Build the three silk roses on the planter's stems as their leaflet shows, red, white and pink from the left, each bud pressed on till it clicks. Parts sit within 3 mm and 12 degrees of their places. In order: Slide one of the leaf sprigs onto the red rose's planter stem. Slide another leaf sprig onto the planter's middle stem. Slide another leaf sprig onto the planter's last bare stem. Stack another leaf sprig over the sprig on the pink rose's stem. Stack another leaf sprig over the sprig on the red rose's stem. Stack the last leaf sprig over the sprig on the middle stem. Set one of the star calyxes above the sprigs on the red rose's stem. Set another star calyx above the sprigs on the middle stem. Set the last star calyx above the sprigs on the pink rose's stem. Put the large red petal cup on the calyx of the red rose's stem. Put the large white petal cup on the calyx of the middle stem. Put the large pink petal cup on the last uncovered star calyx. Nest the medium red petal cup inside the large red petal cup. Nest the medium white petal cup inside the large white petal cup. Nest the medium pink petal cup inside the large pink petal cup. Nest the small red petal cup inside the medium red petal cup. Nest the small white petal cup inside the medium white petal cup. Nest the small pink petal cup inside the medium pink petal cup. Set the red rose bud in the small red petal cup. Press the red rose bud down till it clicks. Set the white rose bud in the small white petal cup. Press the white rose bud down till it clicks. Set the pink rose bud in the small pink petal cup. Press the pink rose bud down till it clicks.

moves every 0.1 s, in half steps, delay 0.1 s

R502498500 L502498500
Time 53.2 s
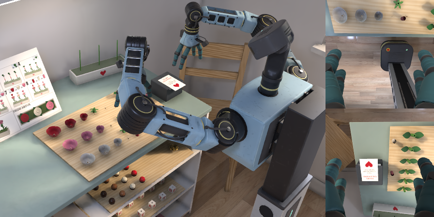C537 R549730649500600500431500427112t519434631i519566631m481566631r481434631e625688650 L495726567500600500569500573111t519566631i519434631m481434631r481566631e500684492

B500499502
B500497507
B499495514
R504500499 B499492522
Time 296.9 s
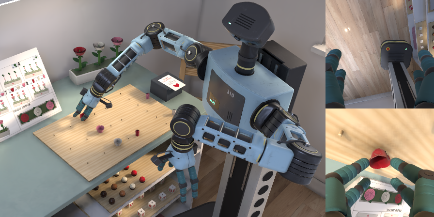C537 R437786617450587504491499400028t518478632i519523632m481525631r481479631e515712666 L531721464500600500452500588111t519566631i519434631m481434631r481566631e604679446

Rm500494500
Rt500504499i500495499m500498499r500503499
hold
hold
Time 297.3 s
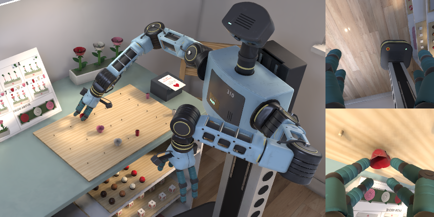C537 R437786617450587504491499400028t518479631i519523631m481519631r481483631e515712666 L531721464500600500452500588111t519566631i519434631m481434631r481566631e604679446

R502492500
R502482500
R501464504
R500446510500502500500
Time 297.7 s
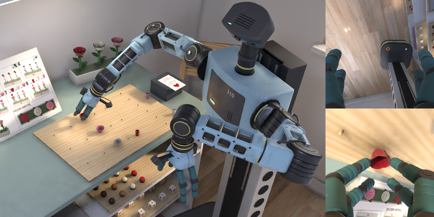C537 R437784617450587504491499400028t518479631i519523632m481520630r481483630e515711667 L531721464500600500452500588111t519566631i519434631m481434631r481566631e604679446

R498428527498504500500
R495416545498506500500
R490408570498508500500
R485406587498508502500
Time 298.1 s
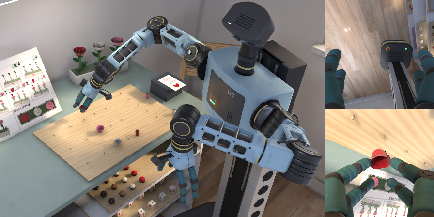C537 R436773622450587505489499401027t518479631i519523632m481520630r481483630e519702670 L531721464500600500452500588111t519566631i519434631m481434631r481566631e604679446

R483410600498510502500
R481414606498510500500
R480418610496510501500e541454514
R481422614496510501500
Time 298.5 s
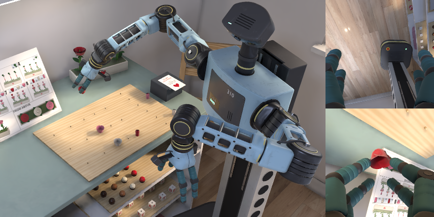C537 R433758638450586506483497401027t518479631i519523632m481520630r481483630e526691673 L531721464500600500452500588111t519566631i519434631m481434631r481566631e604679446

R479426618496510503500
R480432620498512502500
R480436622498512502500
R480442624498512502500
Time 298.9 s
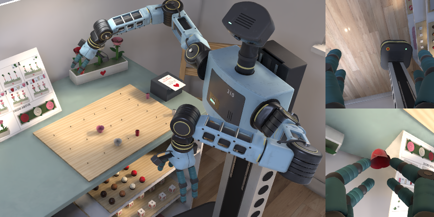C537 R430748655450586507479495402027t518479631i519523632m481520630r481483630e531688674 L531721464500600500452500588111t519566631i519434631m481434631r481566631e604678445

R478450627498510502500
R479460629498510502500
R479474631498510502500
R478488627500510502500
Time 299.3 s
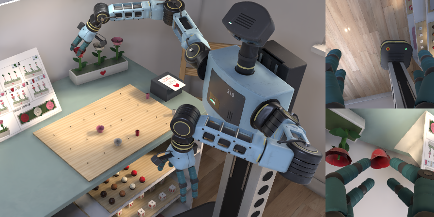C537 R427739676450586508473493404027t518479631i519523632m481520630r481483630e531688674 L531721464500600500452500588111t519566631i519434631m481434631r481566631e604678445

R482506608500510502500
R486518585500508502500
R494522553
R500520528502504502500
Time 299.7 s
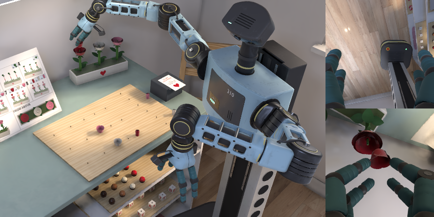C537 R423739696449586509468491406027t518479631i519523632m481520630r481483630e526693673 L531721464500600500452500588111t519566631i519434631m481434631r481566631e604678445

hold
hold
R502500500
hold
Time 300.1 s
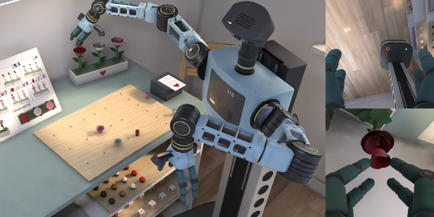C537 R423742699449585511467492406027t518479631i519523632m481520630r481483630e525694673 L531721464500600500452500588111t519566631i519434631m481434631r481566631e604678445

hold
hold
R504502499
R504506499498500500500
R504512499
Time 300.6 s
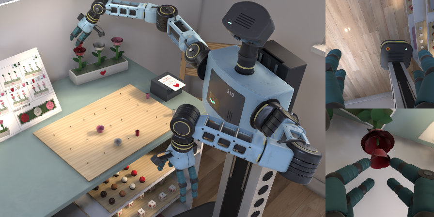C537 R423742699449585511467492406027t518479631i519523632m481520630r481483630e525695672 L531721464500600500452500588111t519566631i519434631m481434631r481566631e604678445

R502516500496502503500
R502516500
R502516500
R504514499
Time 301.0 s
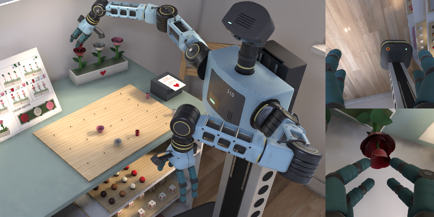C537 R422745699448585510466490406027t518479631i519523632m481520630r481483630e525695672 L531721464500600500452500588111t519566631i519434631m481434631r481566631e604678445

R504512499
R504508499
R504506499
hold
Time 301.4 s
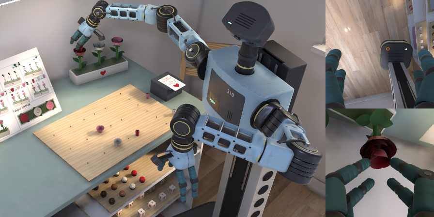C537 R423747699448585510466490406027t518479631i519523632m481520630r481483630e525695673 L531721464500600500452500588111t519566631i519434631m481434631r481566631e604678445

hold
hold
hold
Rt500501500i500497499
Rt500499500i500499500
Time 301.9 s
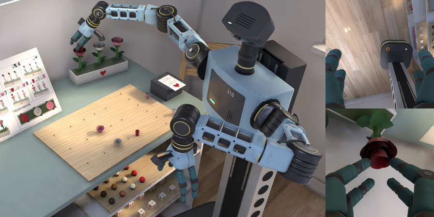C537 R423748699448585510466490406028t518479631i519523632m481520630r481483630e525695673 L531721464500600500452500588111t519566631i519434631m481434631r481566631e604678445

Rt500498500i500502500m500502500r500498500
Rt500496500i500505500m500505500r500495500
Rt500495499i500506499m500506500r500491500
Rt500496500i500503500
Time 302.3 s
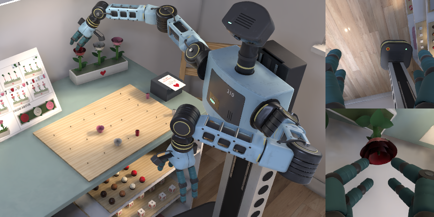C537 R423748700448585510466490406036t519475631i519527632m481524631r481479630e525695673 L531721464500600500452500588111t519566631i519434631m481434631r481566631e604678445

Ri500501500r500494501
Rm500502501
Ri500499500
Rr500499500
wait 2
R505490491500498500500
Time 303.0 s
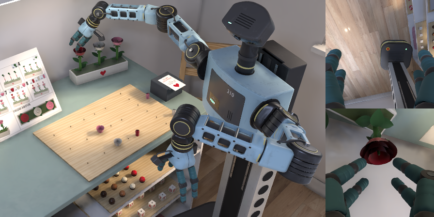C537 R423748699448585510466490406039t519472631i519527632m481527631r481473631e525695673 L531721464500600500452500588111t519566631i519434631m481434631r481566631e604678445

R511480480500494500500
R524470456502484500500
R536466430502476500500e543462514
R549470406502468500500e555460516
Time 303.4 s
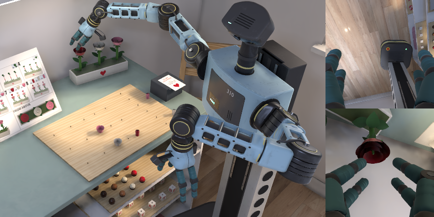C537 R425744693448585507473491404038t519472631i519527632m481527632r481473631e529691674 L531721464500600500452500588111t519566631i519434631m481434631r481566631e604678445

R558478388502462498500
R561486380502458498500
R563492377500458498500
R564498375500456498500
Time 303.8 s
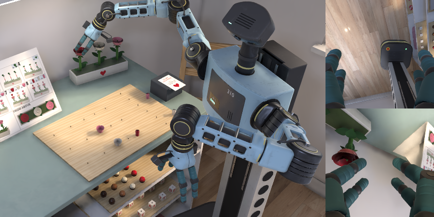C537 R434741674447585497494493400038t519472631i519527632m481527632r481473631e539684676 L531721464500600500452500588111t519566631i519434631m481434631r481566631e604678446

R564502375500456498500
R564506375502456498500
R564508375502456498500e527494504
R564512373502456498500e519500503
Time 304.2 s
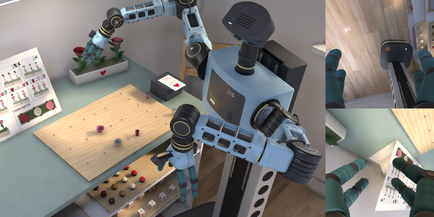C537 R444742653450586486518495402038t519472631i519527632m481527632r481473631e545680676 L531721464500600500452500588111t519566631i519434631m481434631r481566631e604678446

R564516375500456500500
R562520375500456500500
R563522377500456500500
R565526377502456500500
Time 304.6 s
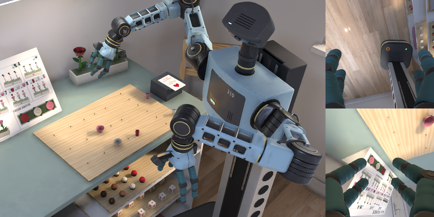C537 R453745633455586476541496409038t519472631i519527632m481527632r481473631e547680676 L531721464500600500452500588111t519566631i519434631m481434631r481566631e604679446

R565530377502456500500
R563534379502456500500e470518500
R563538381502456500500e460526500
R561544384500458500500
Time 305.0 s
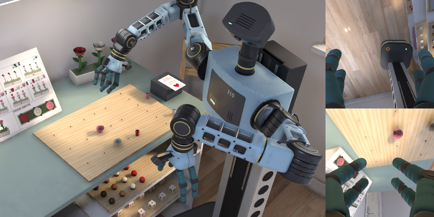C537 R462750615461586468560497420038t519472631i519527632m481527632r481473631e544681676 L531721464500600500452500588111t519566631i519434631m481434631r481566631e604679446

R562548386500458502500
R560556390500458502500
R557564394500458502500
R554574403500458502500
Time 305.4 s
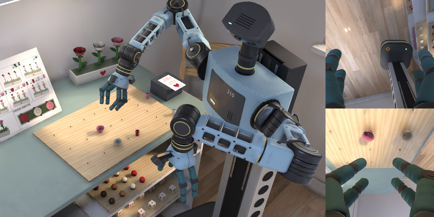C537 R473760593470586460579499439038t519472631i519527632m481527632r481473631e532689675 L531721464500600500452500588111t519566631i519434631m481434631r481566631e604679446

R548582414500460502500
R540586431500464502500
R531582451500472500500
R520564471500482500500
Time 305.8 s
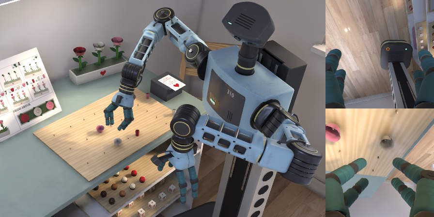C537 R479774581479586454590499457038t518472631i519527632m481527632r481473631e521701671 L531721464500600500452500588111t519566631i519434631m481434631r481566631e604679446

R512542486
R505522495500496502500
hold
hold
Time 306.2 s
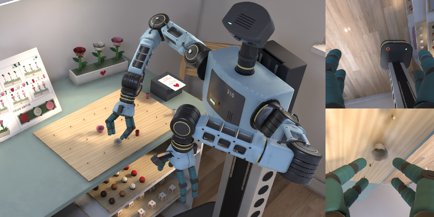C537 R481780579480586454592500461038t519472631i519527632m481527632r481473631e519704670 L531721464500600500452500588111t519566631i519434631m481434631r481566631e604679446

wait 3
R502498502
R501500504
hold
hold
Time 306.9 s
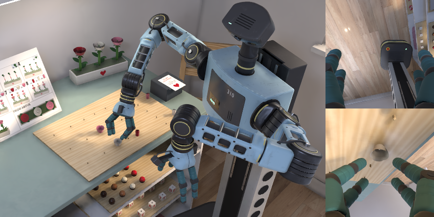C537 R480780579480586454592500461038t519472631i519527632m481527632r481473631e519704670 L531721464500600500452500588111t519566631i519434631m481434631r481566631e604679446

hold
R502498500
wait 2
R499506494
R498512488
R496522484
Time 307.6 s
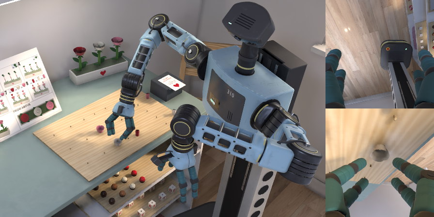C537 R480781578480586454592500461038t519472631i519527632m481527632r481473631e519705669 L531721464500600500452500588111t519566631i519434631m481434631r481566631e604679446

R495528482
R498526488
R499520494
R502510498
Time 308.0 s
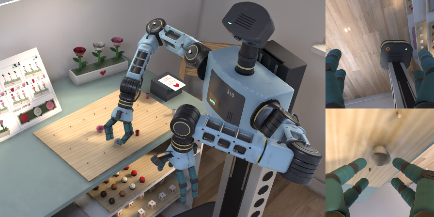C537 R479785576480586454592500461038t519472631i519527632m481527632r481473631e517709668 L531721464500600500452500588111t519566631i519434631m481434631r481566631e604679446

hold
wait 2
Rt500506500i500494500m500494500r500505500
hold
Rt500506500i500494500m500494500r500505500
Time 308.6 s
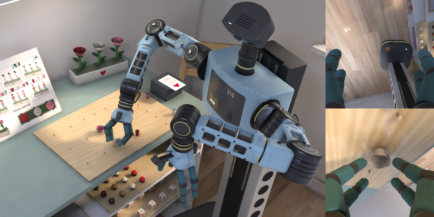C537 R479786576480586454592500461036t519474631i519526632m481526632r481474631e516710668 L531721464500600500452500588111t519566631i519434631m481434631r481566631e604679446

Rt500506500i500494500m500494500r500505500
Rt500501500i500499500r500505500
Rt500502499i500496498m500497499r500502499
Rm500499499
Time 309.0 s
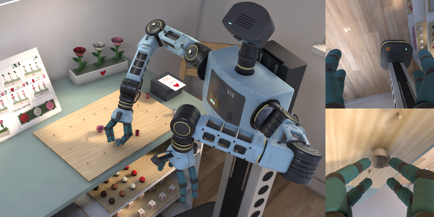C537 R479786576480586454592500461027t518479632i519522632m481519632r481480631e516710668 L531721464500600500452500588111t519566631i519434631m481434631r481566631e604679446

hold
Ri500496499
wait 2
R502492500
R502482502
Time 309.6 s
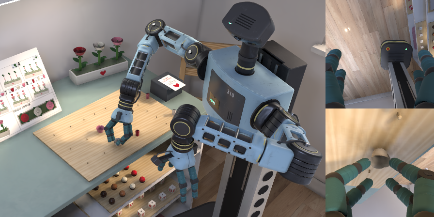C537 R479786576480586454592500461027t518479631i519522631m481518631r481481630e516710668 L531721464500600500452500588111t519566631i519434631m481434631r481566631e604679446

R499464506500502500500
R496450513500506500500
R484438531500514500500
R469430551500524500500
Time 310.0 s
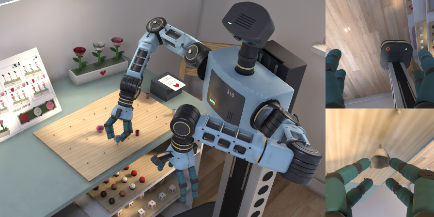C537 R479781577480586454592500460027t519479631i519522631m481518631r481481630e517707669 L531721464500600500452500588111t519566631i519434631m481434631r481566631e604679446

R456428571500534500500
R446430587500540500500
R442436598500544500500
R441440604500544500500e555444516
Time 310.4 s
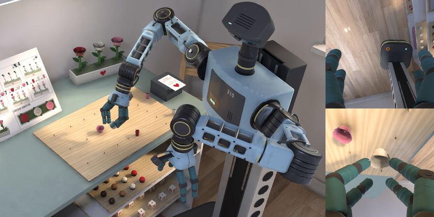C537 R472770587472586458583500445027t519479631i519522631m481518631r481481630e524696672 L531721464500600500452500588111t519566631i519434631m481434631r481566631e604679446

R441442608500544500500e555454514
R444444612500544500500
R448446615500546500500
R451448617502546502500
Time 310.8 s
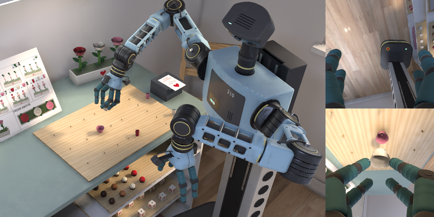C537 R462760605463586466567500426027t518479631i519522631m481518631r481481630e534687675 L531721464500600500452500588111t519566631i519434631m481434631r481566631e604679446

R457450618502546502500
R461452621502544502500
R466456624500544500500
R470456626500544500500
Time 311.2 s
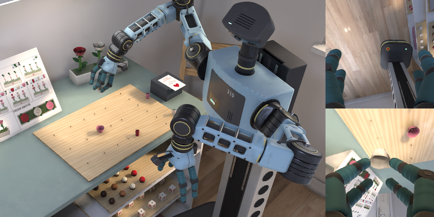C537 R453751628454586479542500409027t519479631i519522631m481518631r481481630e543680675 L531721464500600500452500588111t519566631i519434631m481434631r481566631e604679446

R475458629502546500500e531486501
R479460631502546502500
R483464630502546502500
R487466631502546502500
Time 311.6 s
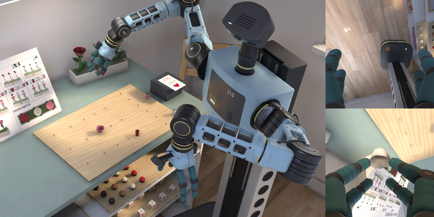C537 R449745647451587490521500402027t518479631i519522631m481518631r481481630e547678675 L531721464500600500452500588111t519566631i519434631m481434631r481566631e604678446

R492470633502546500500
R494472632502546500500
R494476634502546500500
R494480634502546500500
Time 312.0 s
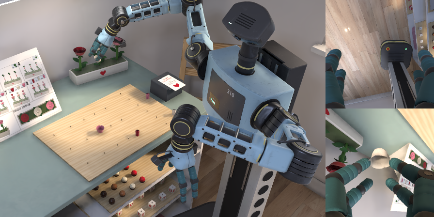C537 R447740669450587503495500400027t519479631i519522631m481518631r481481630e550676675 L531721464500600500452500588111t519566631i519434631m481434631r481566631e604678446

R494484634502546500500e484508500
R492490635502546502500
R490498635502544502500
R489506629502544500500
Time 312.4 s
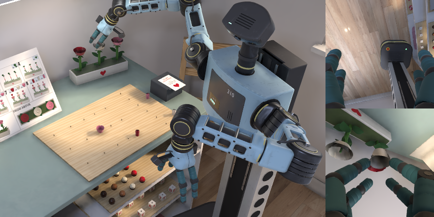C537 R446737692453587516469500405027t518479631i519522631m481518631r481481630e547677675 L531721464500600500452500588111t519566631i519434631m481434631r481566631e604679446

R488514611502538500500
R489520587504530499500
R494522555504520501500
R498518529
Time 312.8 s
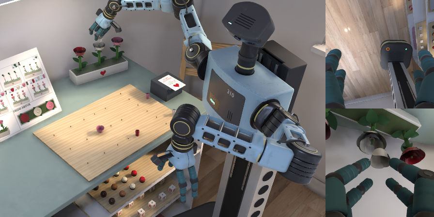C537 R444739712458587525449500414027t519479631i519522631m481518631r481481630e540681675 L531721464500600500452500588111t519566631i519434631m481434631r481566631e604679446

R501512510
hold
hold
hold
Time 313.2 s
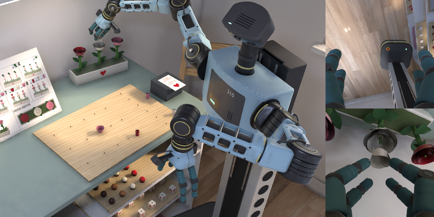C537 R444742716458586529445501416027t518479631i519522631m481518631r481481630e538682675 L531721464500600500452500588111t519566631i519434631m481434631r481566631e604679446

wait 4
R504496497
hold
hold
hold
R504502499
R504506499
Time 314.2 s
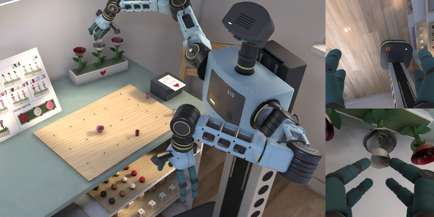C537 R444742715458586529445502416027t518479631i519522631m481518631r481481630e538682675 L531721464500600500452500588111t519566631i519434631m481434631r481566631e604679446

R504512499
R504516499498500500500
R502516500
R502516500
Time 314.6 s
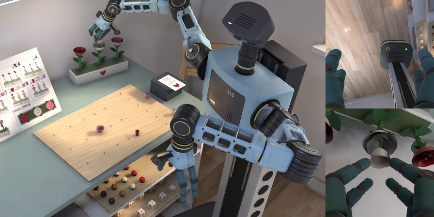C537 R444744715458586529445501416027t519479631i519522631m481518631r481481630e538683675 L531721464500600500452500588111t519566631i519434631m481434631r481566631e604679446

R502514500
R504512499
R504508499
R504506499
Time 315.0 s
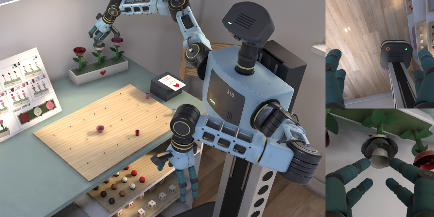C537 R444747715458586528445501416027t518479631i519522631m481518631r481481630e538683675 L531721464500600500452500588111t519566631i519434631m481434631r481566631e604679446

hold
hold
hold
hold
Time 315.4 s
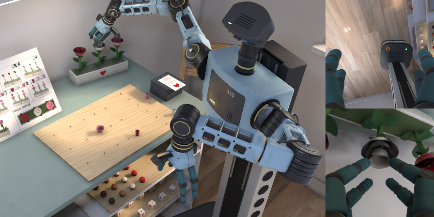C537 R444748715458586528445501416027t518479631i519522631m481518631r481481630e537684675 L531721464500600500452500588111t519566631i519434631m481434631r481566631e604679446

Rt500501500i500498500
Rt500501500i500499500
Rt500498500i500502500m500502500r500498500
Rt500496500i500504500m500505500r500495500
Rt500494499i500506499m500508500r500494500
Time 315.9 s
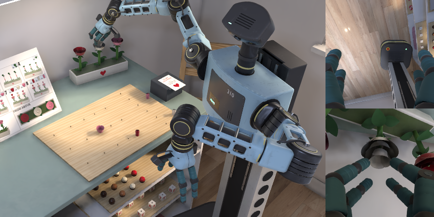C537 R444748715458586528445501416030t518477631i519523631m481519631r481480630e537684675 L531721464500600500452500588111t519566631i519434631m481434631r481566631e604679446

Rt500496500i500503500r500495501
Rm500505500
hold
Rr500499500
Rr500499500
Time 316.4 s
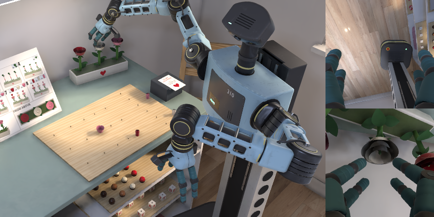C537 R444748715458586528445501416038t519472631i519527631m481527631r481473631e537684675 L531721464500600500452500588111t519566631i519434631m481434631r481566631e604679446

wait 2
R505488491500498500500
R507480477500496500500
R511468450500488500500
R516462421500482500500
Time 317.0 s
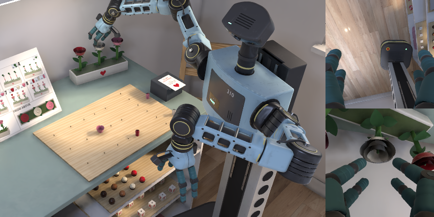C537 R444746713458586528446501416038t519472631i519527631m481527631r481473631e538683675 L531721464500600500452500588111t519566631i519434631m481434631r481566631e604679446

R521462394500476500500e542466498
R522466375498472500500e544470497
R522472365498470500500e540474496
R524478361498468498500
